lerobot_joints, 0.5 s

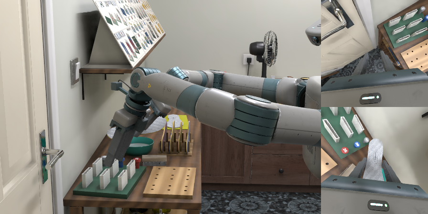R joints 91 39 -79 107 54 -88 19, 748 -203 955, 66 -7 -75, 53 -66 53, 61. L joints 109 47 -96 91 93 -75 23, 735 276 992, 39 -16 -91, -38 -92 0, 46. Torso joints 562. Base. Camera 496 1592 1446, 8 -97 -22, -100 -8 -1
{"right_j1.pos": 90.6, "right_j2.pos": 38.7, "right_j3.pos": -79.0, "right_j4.pos": 107.2, "right_j5.pos": 54.0, "right_j6.pos": -88.0, "right_j7.pos": 18.9, "right_grip.pos": 48, "left_j1.pos": 109.0, "left_j2.pos": 46.6, "left_j3.pos": -95.9, "left_j4.pos": 91.2, "left_j5.pos": 93.4, "left_j6.pos": -74.8, "left_j7.pos": 23.0, "left_grip.pos": 36, "t1.pos": 561.7, "forward.pos": 0.0, "left.pos": 0.0, "turn_left.pos": 0.0}

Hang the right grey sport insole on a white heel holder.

{"right_j1.pos": 97.3, "right_j2.pos": 31.4, "right_j3.pos": -90.6, "right_j4.pos": 105.5, "right_j5.pos": 46.2, "right_j6.pos": -83.0, "right_j7.pos": -15.3, "right_grip.pos": 40, "left_j1.pos": 109.0, "left_j2.pos": 46.6, "left_j3.pos": -95.9, "left_j4.pos": 91.2, "left_j5.pos": 93.4, "left_j6.pos": -74.8, "left_j7.pos": 23.1, "left_grip.pos": 36, "t1.pos": 562.0, "forward.pos": 0.0, "left.pos": 0.0, "turn_left.pos": 0.0}
